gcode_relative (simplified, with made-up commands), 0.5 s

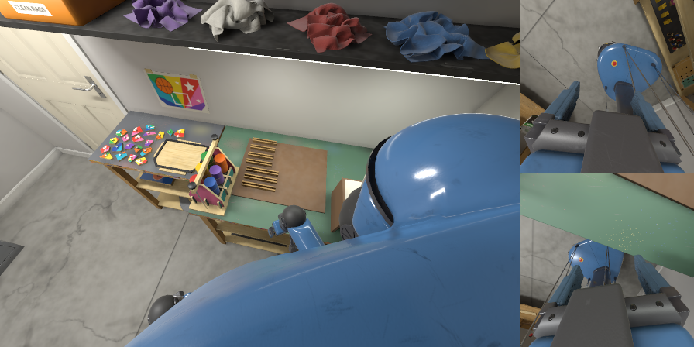R 241 -216 943, 11 1 -99, -17 -99 -3, 94. L 172 220 885, 0 0 -100, 5 -100 0, 94. Base. Head -28 58. Camera 91 -32 1741, 47 -25 -85, -47 -88 0

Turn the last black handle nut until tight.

T1 G91 G1 X-62.9 Y-11.5 Z-51.0 A-0.4 B5.4 C6.6 S94.0
